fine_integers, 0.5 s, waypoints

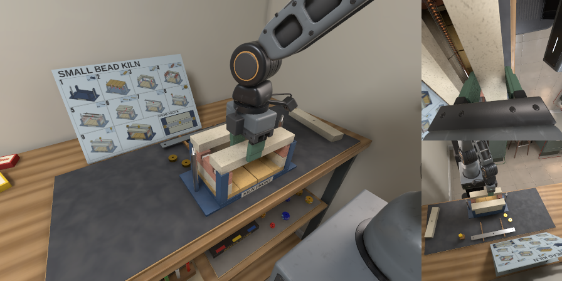R 369 108 142, 0 1 -100, -100 0 0, 47. Base. Camera 109 361 410, 70 -43 -57, -53 -85 -1
36915,10808,14204,-22151,22160,79,4731,0,0,0

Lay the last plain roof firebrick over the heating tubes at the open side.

36612,10822,13864,-22140,22234,-40,6231,3,0,1
